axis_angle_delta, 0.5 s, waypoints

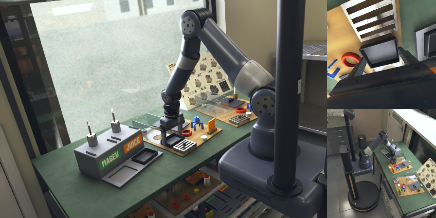R 538 50 30, 14 1 -99, -9 100 0, 94. Base. Camera -348 718 620, 75 -55 -37, -62 -77 -13

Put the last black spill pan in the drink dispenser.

position: -2.6 3.3 4.8; rotation: -0.09 0.07 0.99 0.8; gripper: 8.4
base: 0.0 0.0 0.0
